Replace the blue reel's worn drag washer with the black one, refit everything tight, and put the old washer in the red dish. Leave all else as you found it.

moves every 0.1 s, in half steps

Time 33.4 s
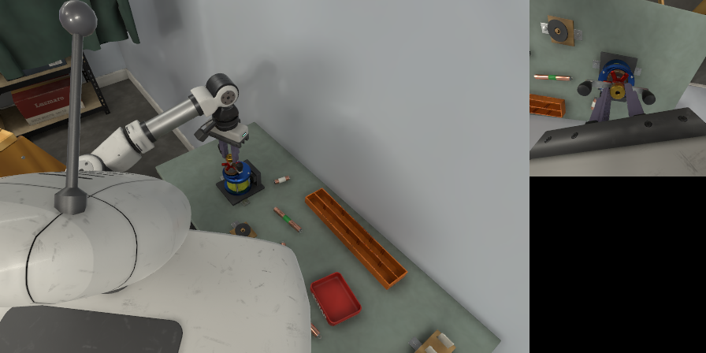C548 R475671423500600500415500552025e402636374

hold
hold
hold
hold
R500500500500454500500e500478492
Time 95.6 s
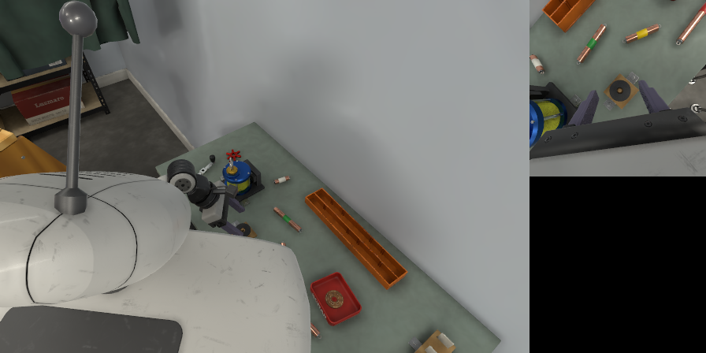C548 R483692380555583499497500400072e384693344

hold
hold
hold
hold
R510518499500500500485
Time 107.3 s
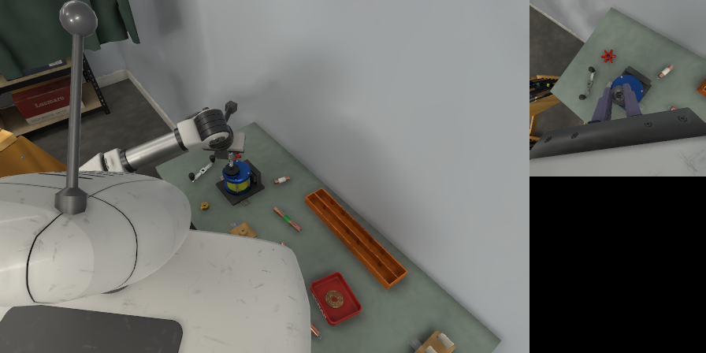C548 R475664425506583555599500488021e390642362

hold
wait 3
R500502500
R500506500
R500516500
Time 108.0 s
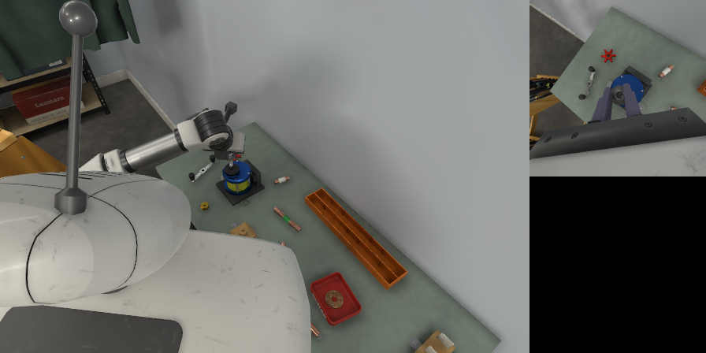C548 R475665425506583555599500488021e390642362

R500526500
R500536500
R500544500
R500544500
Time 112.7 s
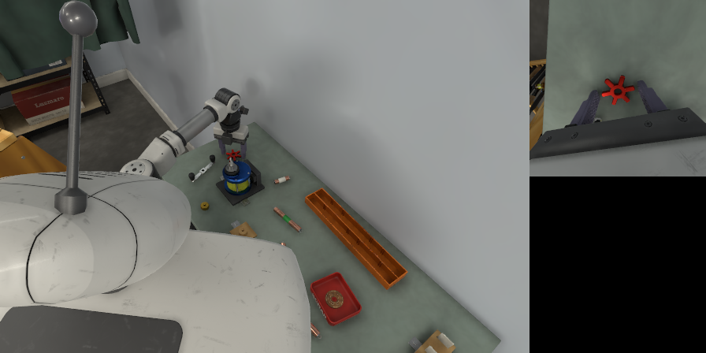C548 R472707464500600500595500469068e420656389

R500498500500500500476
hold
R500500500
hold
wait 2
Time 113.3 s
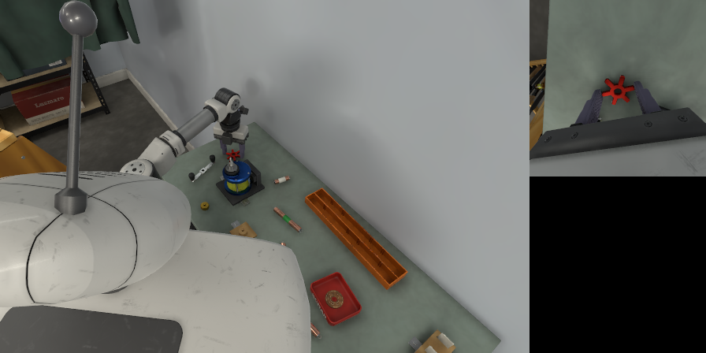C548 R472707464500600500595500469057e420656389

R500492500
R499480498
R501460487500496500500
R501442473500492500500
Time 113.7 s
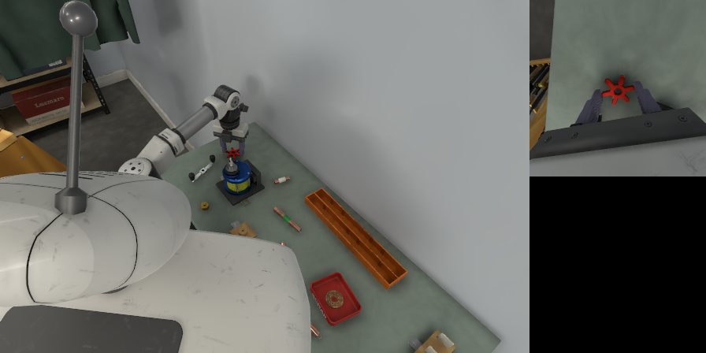C548 R472702463500600500595500470057e419654389

R502428460500490500500
R504420451500488500500
R504418443498488501500e475440475
R505418441498488501500e478422471
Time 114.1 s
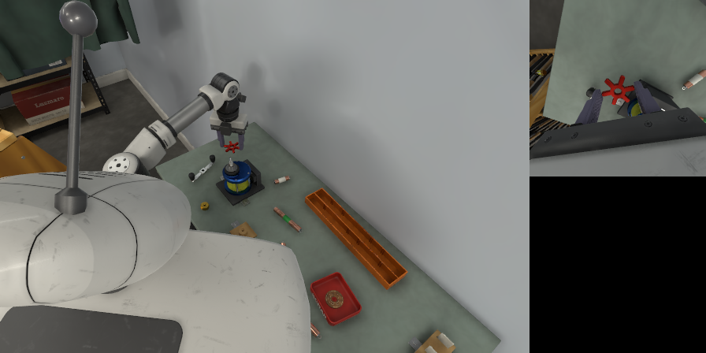C548 R473686453500600501597500478057e414644385

R504422437498490501500e476420463
R504424435500488500500
R505428433500488500500
R506436428498488501500
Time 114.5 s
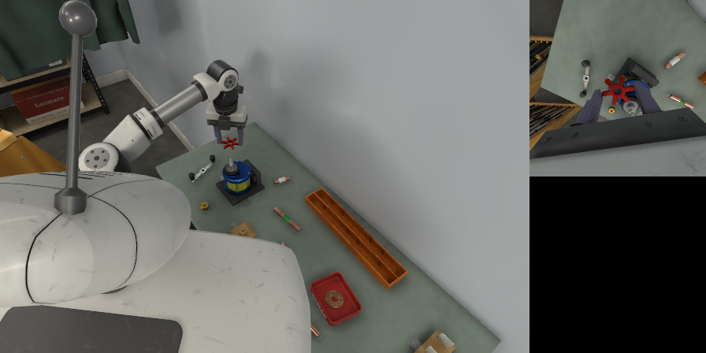C548 R473669439500600501599500486057e409630377

R505454424498486501500
R504474427498484499500
R502502446499486498500
R502524468500490500500
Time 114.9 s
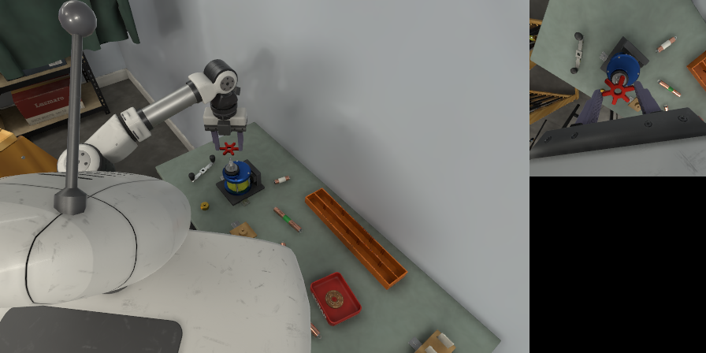C548 R474663424500600501600500497057e404626371

R503528487
R501518496
R500508500
hold
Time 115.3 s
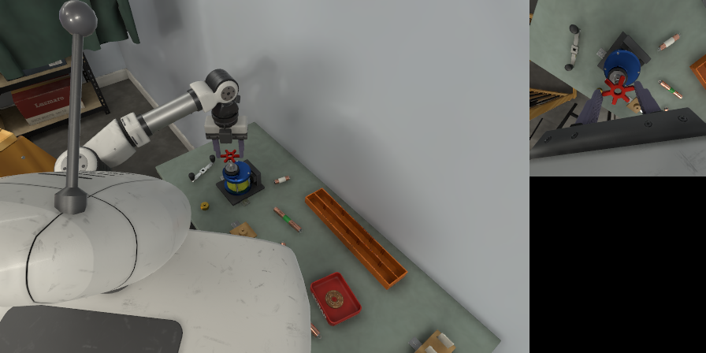C548 R475667423500600500600500499057e402627370

hold
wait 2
R499502502
R499504502
R499514502
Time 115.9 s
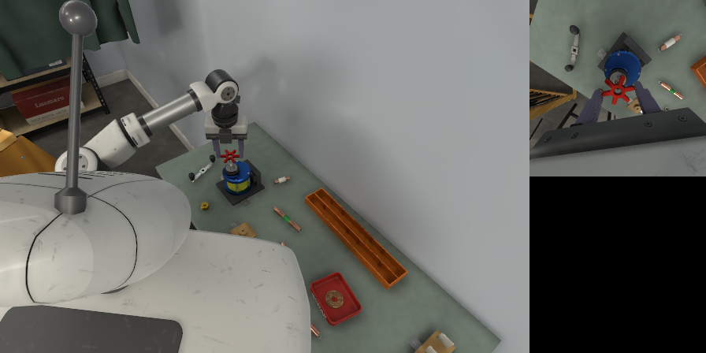C548 R474668423500600500600500499057e402627370

R500526500
R500534500
R500536500
R500524500
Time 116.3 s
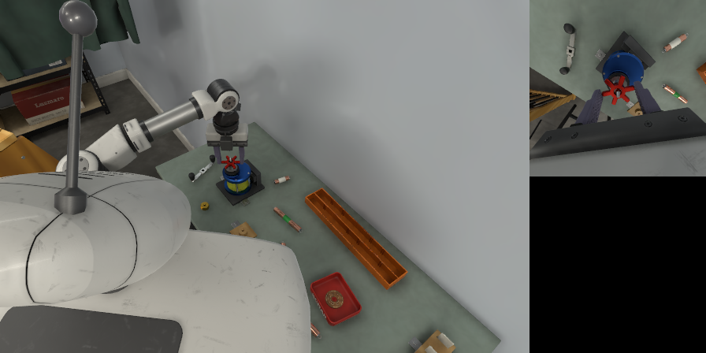C548 R474675423500600500600500498057e401630371

hold
hold
R500502500500542500500
R500502500498584501500
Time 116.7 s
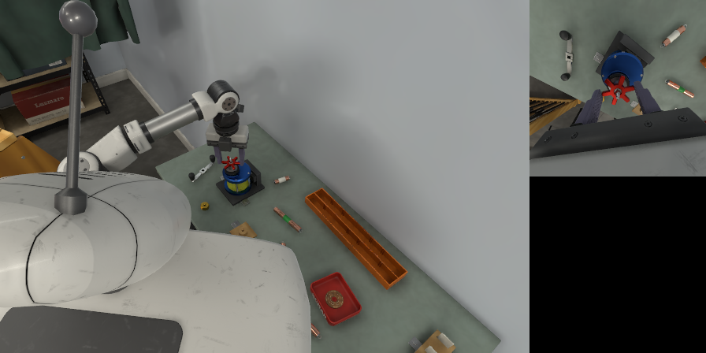C548 R475675423500600500598500479057e401631371

R500502500498602501500
R498502501500606500500e498504501
R498502501500606500500
R498502501501604502500e499510502
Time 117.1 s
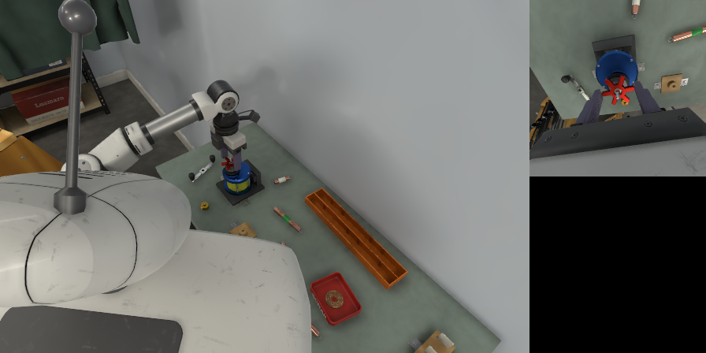C548 R475675423501600500556500417057e401634372

R498502501501604502500e499498498
R498502501501606502500
R498502501501606502500e499496498
R498502501501606502500e499492496
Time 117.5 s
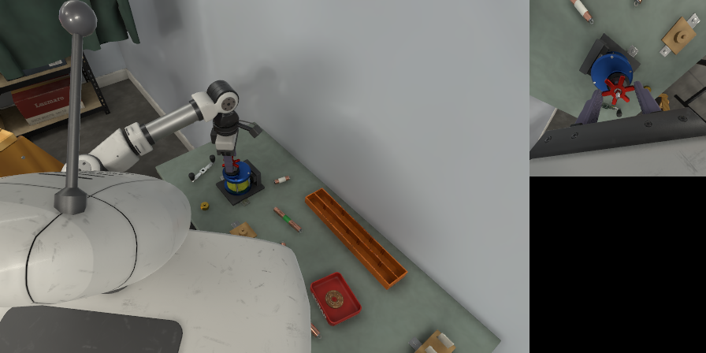C548 R475675423501600500483500402057e401635372

R498502501501606502500
R497502503501604502500e500500500
R499502502501604502500e501490498
R499502502501606502500
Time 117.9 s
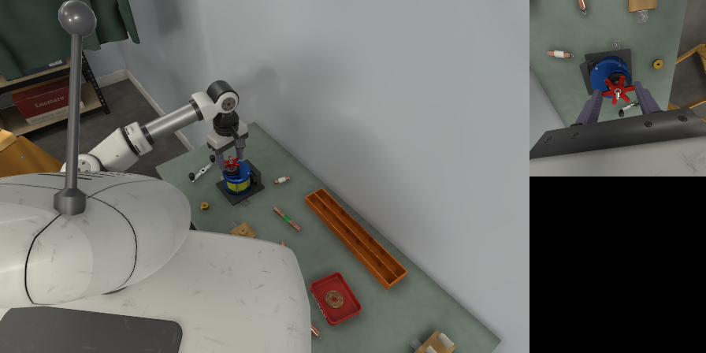C548 R475675423501600500419500441057e401634372

R499502502501606502500e500500500
R499502502501604502500e501492498
R499502502501604502500
R499502502501606502500e501502502
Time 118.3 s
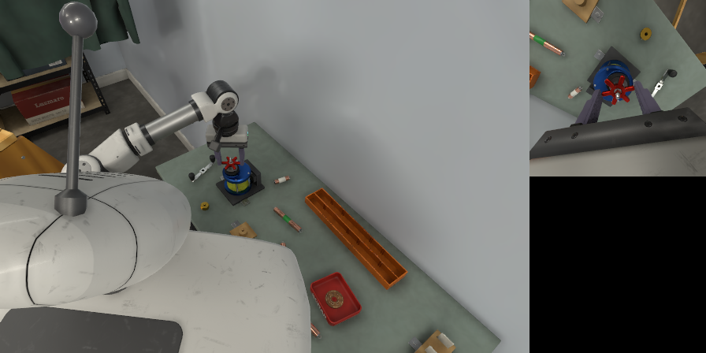C548 R474675423501600499401501513057e401635372

R499502502501606502500e502492499
R499502502501598502500
R499502502501562502500
R501502502502524501500
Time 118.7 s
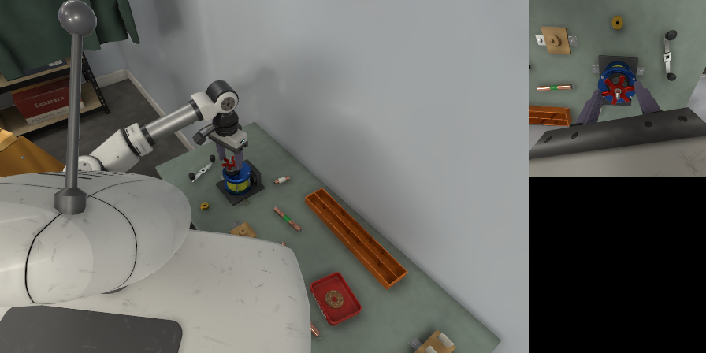C548 R474675423501600499423501564057e401636373

hold
hold
R501502502501500502511
hold
hold
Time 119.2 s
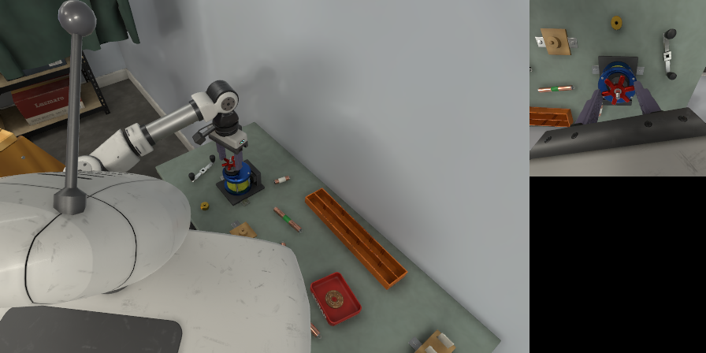C548 R474675423500600499424501565061e401636373

R501502502
hold
hold
R500500500500476500500
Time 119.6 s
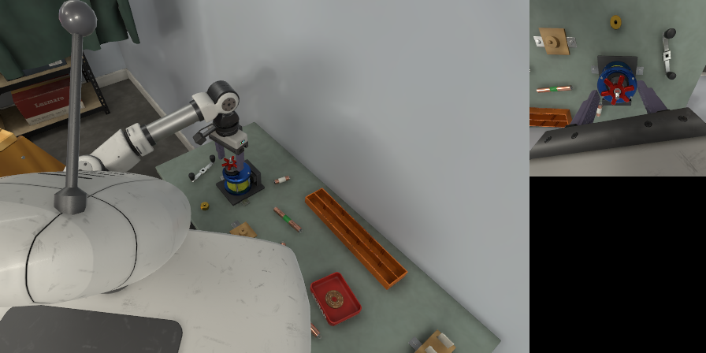C548 R474676423500600500422500563068e401636373

R500500500500434500500
R500498500502404499500
R500498500502394499500e500464485
R500500500500392500500
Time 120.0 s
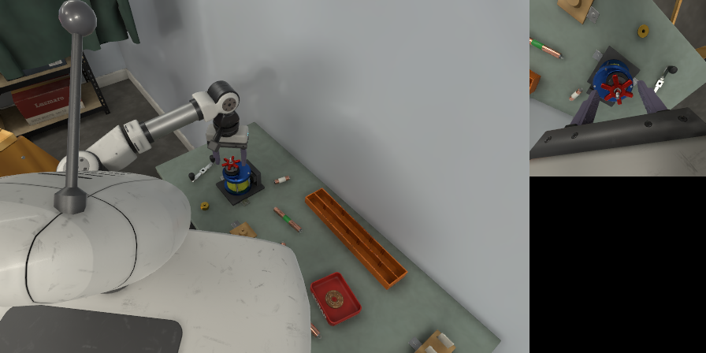C548 R474676423500600500400500499068e401631371

R500500500499392498500
R500500500499392498500
R499500498500392500500e501490496
R500500500500394500500
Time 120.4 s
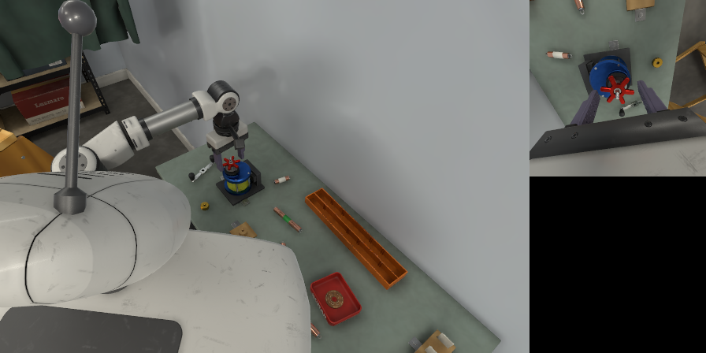C548 R474676423500600500431500428068e402625369

R500500500502394499500e498504501
R500498500502392499500e498504501
R500500500499392498500e500502500
R500500500500392500500e500500500
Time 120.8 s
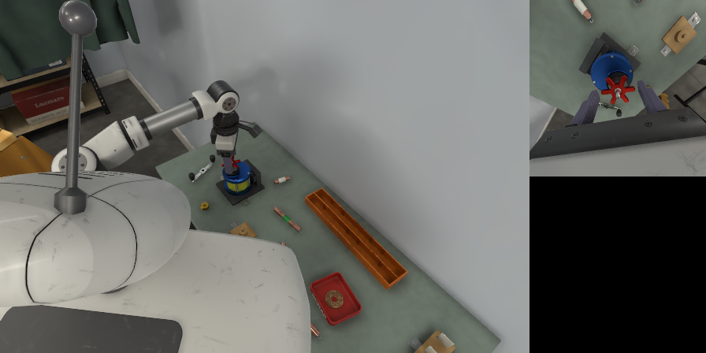C548 R474676423500600500503500400068e402625369

R500500500500392500500
R500500500502392499500e498504501
R498500501502392499500e498506501
R500502500499392498500e497512503
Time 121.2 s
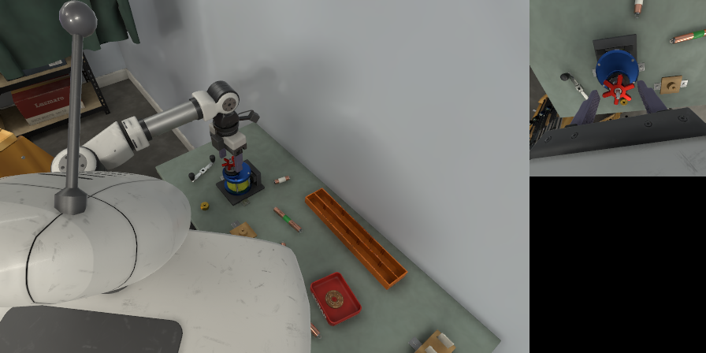C548 R474676423500600500573500432068e402625369

R500500500500392500500e500498500
R500500500500392500500e501502502
R500500500502392499500e500500500
R500500500502392499500e500500500
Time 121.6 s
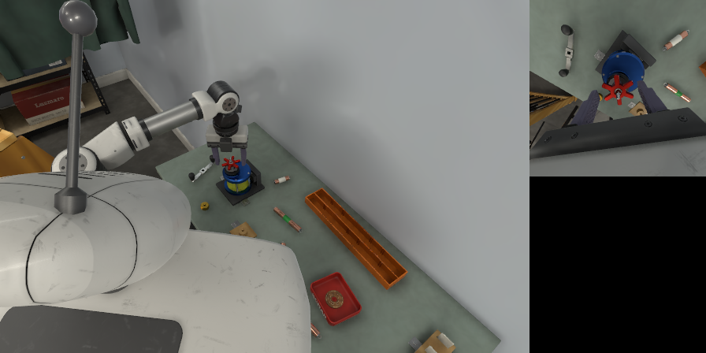C548 R474676423500600500600500505068e402626369

R500498500500392500500e500500500
R500500500500394500500
R500500500500394500500e500500500
R500500500502392499500e498502501
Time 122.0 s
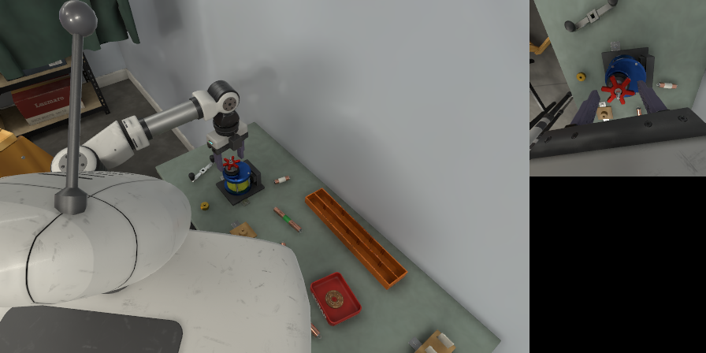C548 R474675423500600500567500574068e402625369

R500500500501392498500e497510503
R500500500500412500476e499508502
R500500500500446500500
R500500500500476500500
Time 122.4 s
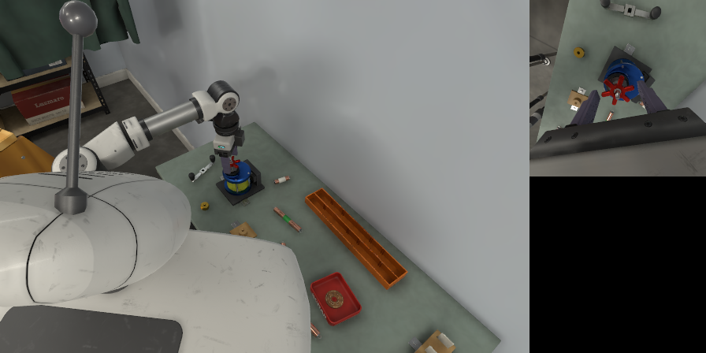C548 R474675423500600500519500598068e402626369

R500500500500492500500
hold
hold
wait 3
R500500500500544500500
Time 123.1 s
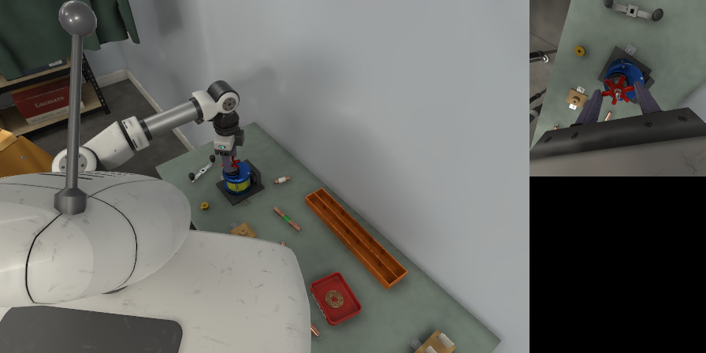C548 R474675423500600500517500598057e402626369

R500500500500590500500
R500500500500608500500
R500500500500608500500e498538515
R500500500500608500500
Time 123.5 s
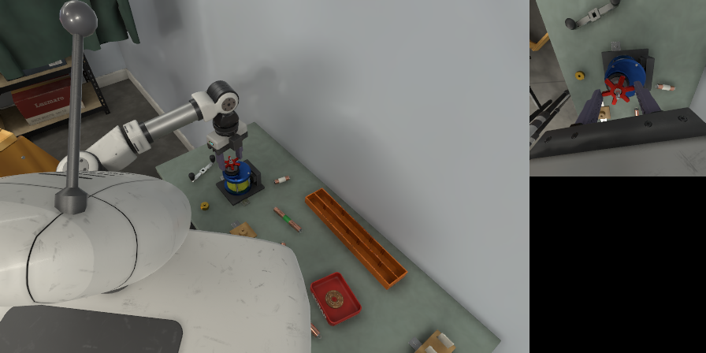C548 R474675423500600500578500563057e401632371

R499500498499610502500e500514506
R499500498499610502500e500498500
R499500498499608502500
R499500498499608502500e501492498
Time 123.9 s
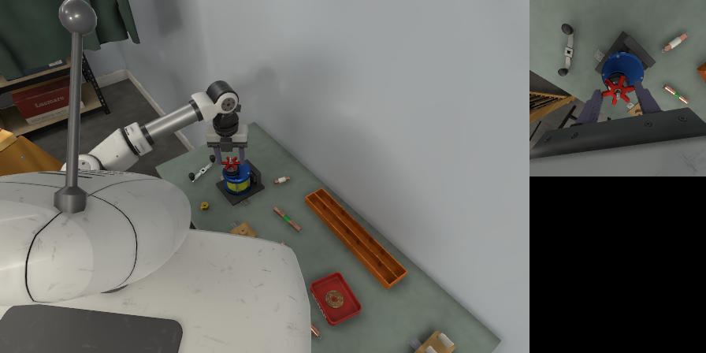C548 R475676423501600500599499488057e401635372

R498500499499610502500
R498500499501610502500e501504502
R498500499501608502500e501490498
R498500499501608504500
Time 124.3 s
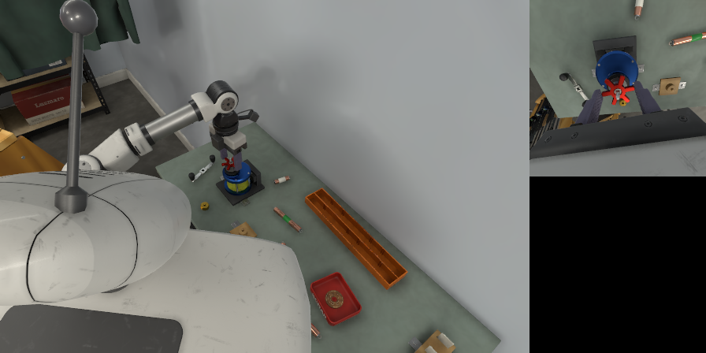C548 R475676423501600500560499420057e401634372

R498500499501608504500e501508504
R498500499501610502500e499496498
R498500501501610502500
R498500501501608502500e499496498
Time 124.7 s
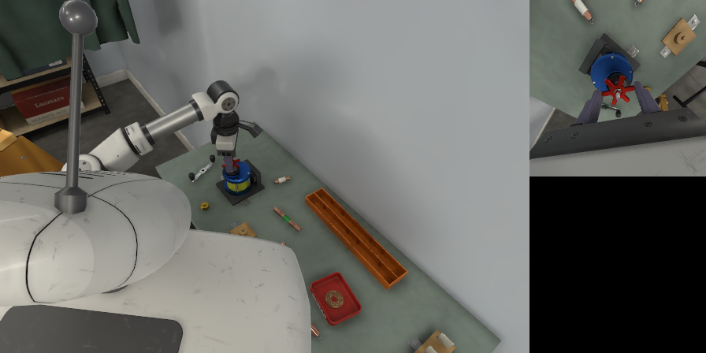C548 R475676423501600499484499401057e401635373

R498500501502608501500e499492496
R496500501502608501500
R496500501501610502500e499494496
R498500501500610500500e499492496
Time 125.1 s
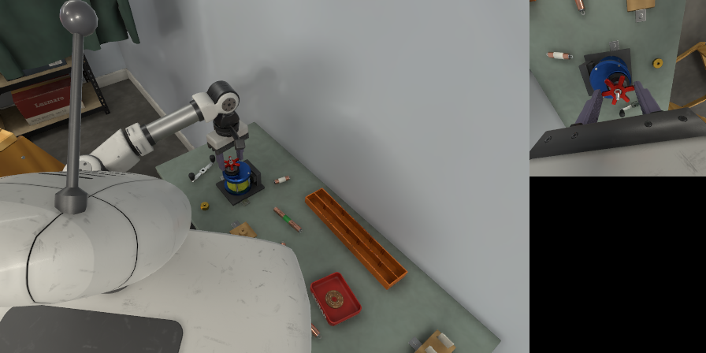C548 R475676423500600499418500443057e401635372

R498500501500608500500e500500500
R499500502501608502500e499494498
R499500502500608500500
R499500502500608500500
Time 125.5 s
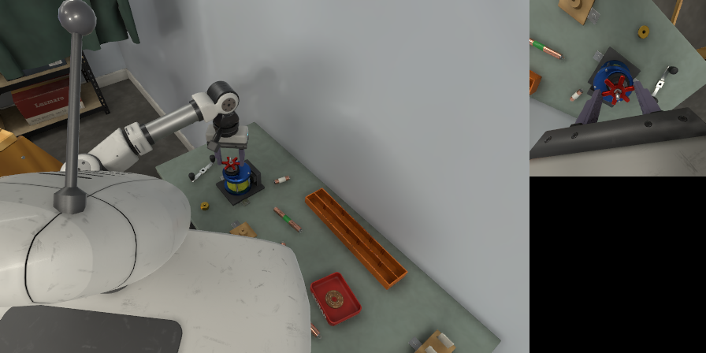C548 R474676423500600500402500519057e401635372

R499500502501602502500
R499500502501566502500
hold
hold
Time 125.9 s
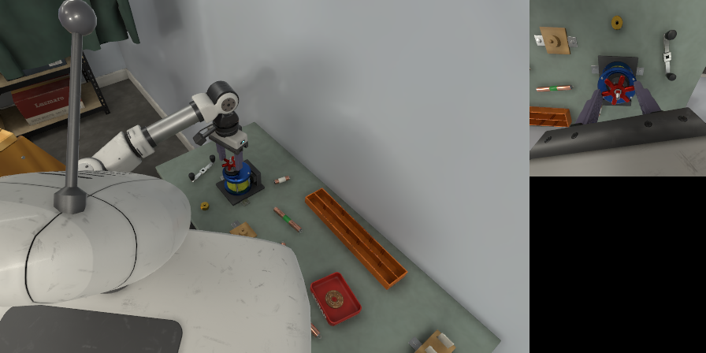C548 R474676423500600499423500563057e401639374

hold
R501500502500500500511
hold
hold
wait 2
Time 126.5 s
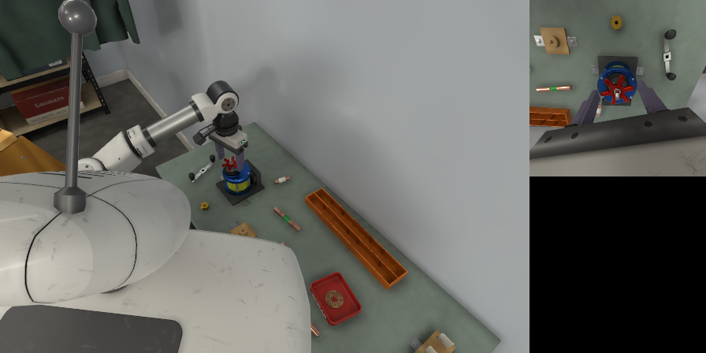C548 R474676423500600499423500564068e401639374

R500500500
R500500500500476500500
R500500500502432499500e497478490
R500500500502402499500
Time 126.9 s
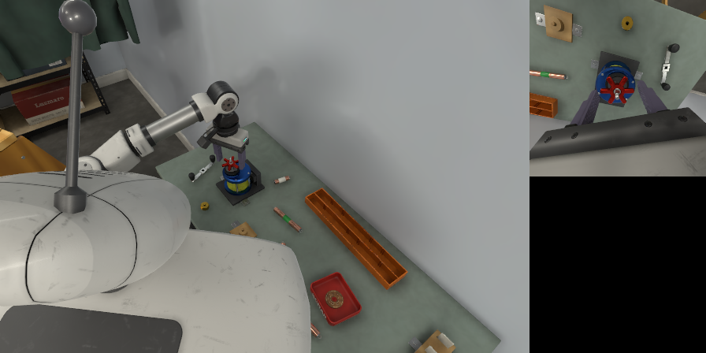C548 R474676423500600500407500536068e401637373

R499500498500394500500
R499500498500392500500
R500500500500392500500
R502500499499392498500e502462485
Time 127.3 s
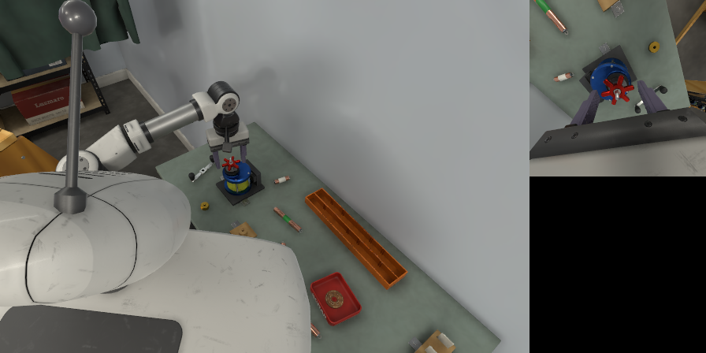C548 R474676423500600500409500459068e401630371

R502500499501392498500
R500500500500392500500e500486494
R500500500500394500500e500500500
R500500500500394500500e499500498
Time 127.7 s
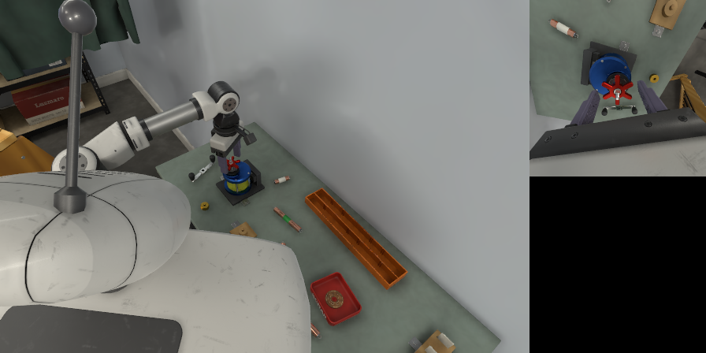C548 R474676423500600500465500406068e402626369

R500500500502392499500e498502499
R500500500502392499500
R500500500499392498500e498504501
R500500500499392498500
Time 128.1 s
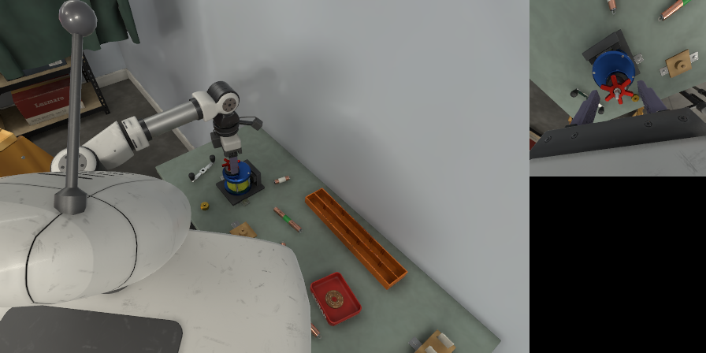C548 R475676423500600500543500410068e402625369

R500500500500392500500e499508502
R500498500500392500500e498502501
R500500500502392499500e498502501
R500500500502392499500e500502500
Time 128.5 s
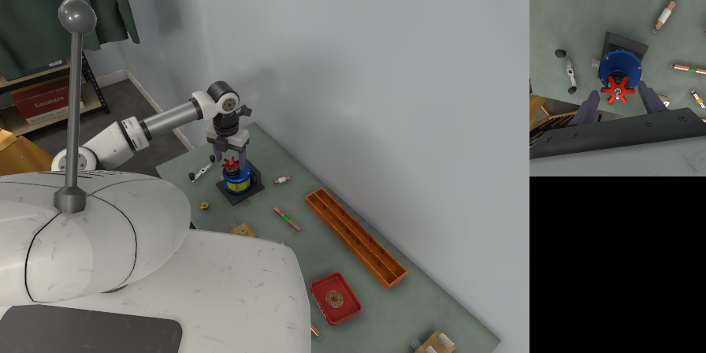C548 R474676423500600500595500468068e402625369

R500502500500392500500
R500500500500392500500e501502502
R500498500500392500500
R500500500499394498500e499508502
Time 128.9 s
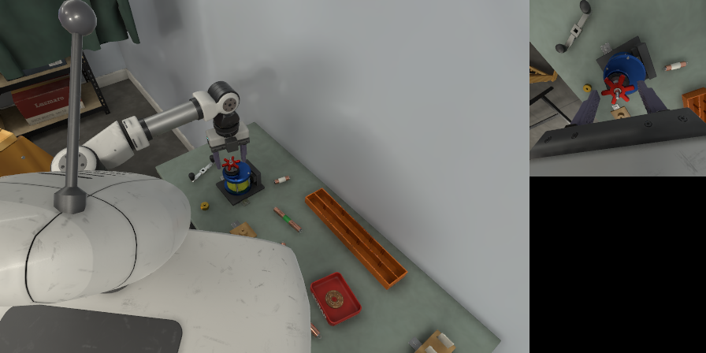C548 R474676423500600500589500545068e402625369

R498500501500392500500e498504501
R500502500500392500500e500500500
R500500500502392499500e500500500
R499500498502412499476
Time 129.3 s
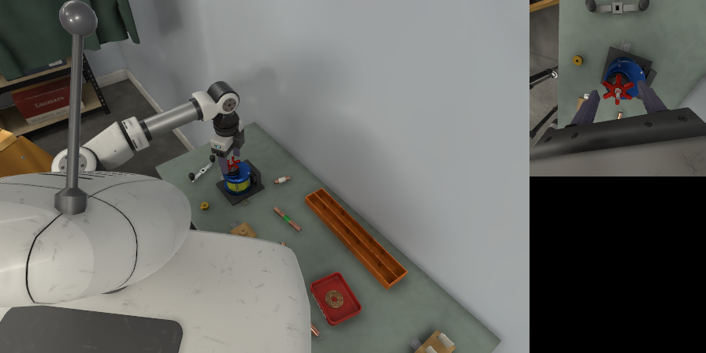C548 R474676423500600500532500595068e402626369

R500500500500446500500
R500500500500476500500
hold
hold
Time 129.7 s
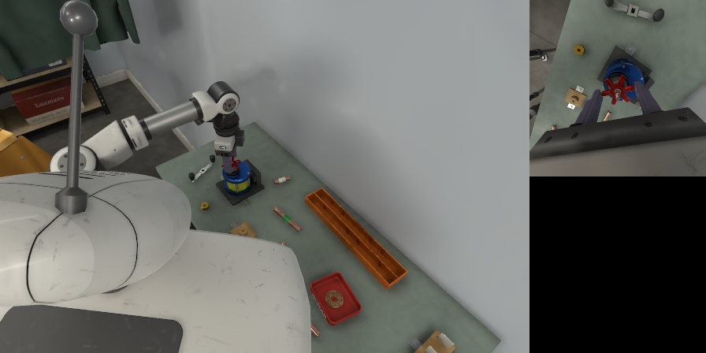C548 R474676423500600500515500599057e402624368

hold
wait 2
R499500498498544501500
R500500500498590501500e496536516
R500500500498610501500
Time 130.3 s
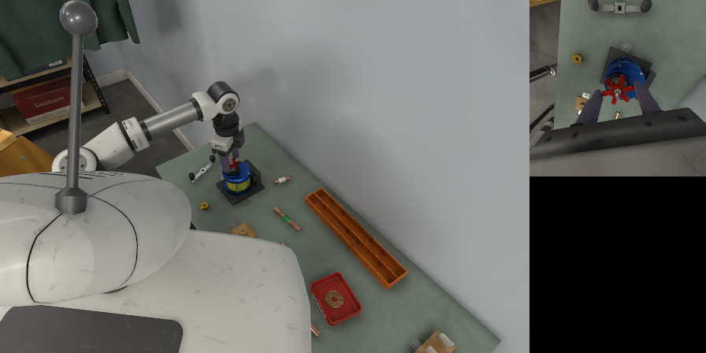C548 R474676423500600500545500589057e401627369

R500500500499610502500
R500500500499608502500
R500500500499608502500
R500500500499610502500e501506504
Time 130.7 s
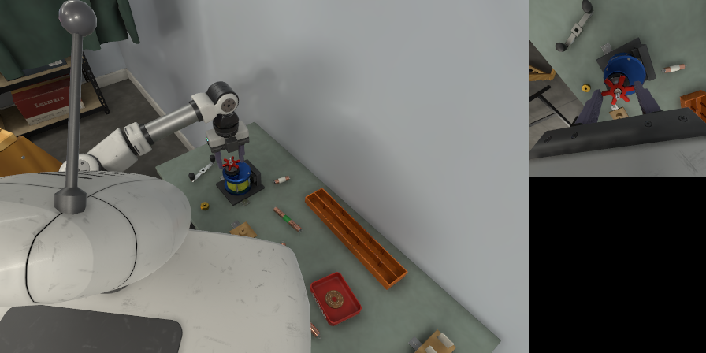C548 R475676423501600501596499529057e401634372

R500500500499610502500
R500500500499608502500
R500500500499608504500e502494499
R500500500501610504500e503486497
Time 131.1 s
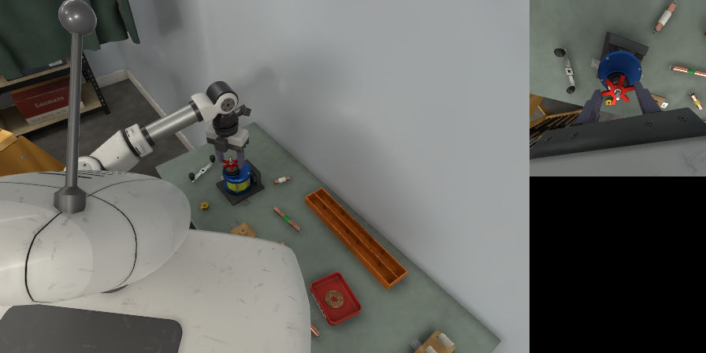C548 R475676423501600500587499451057e401636373

R500500500501610502500e502496499
R500500500501610502500e501490498
R500500500502610501500
R500500500502610501500e500498500
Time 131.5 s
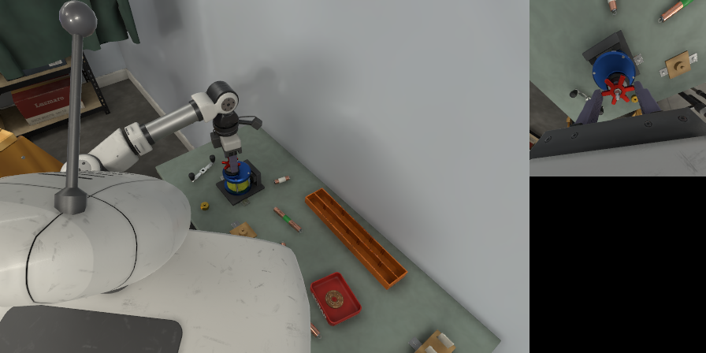C548 R475676423501600499525499403057e401635372

R500500500502610501500e501490498
R500500500502608501500
R500500500502608501500e499496498
R500500500502610499500
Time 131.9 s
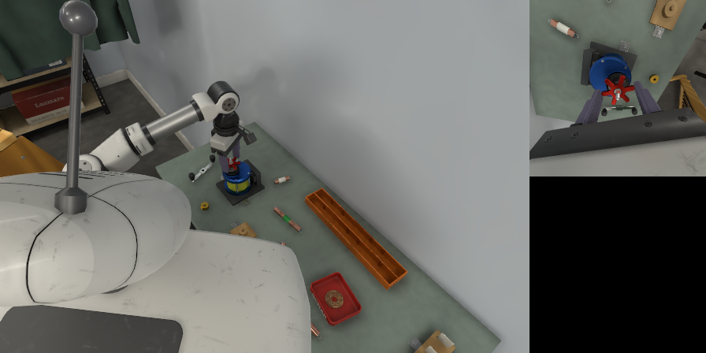C548 R475676423500600499448499415057e401634372

R500500500502610499500e499512502
R500500500500610500500e499494496
R500500500500610500500
R500500500500608500500e498504501
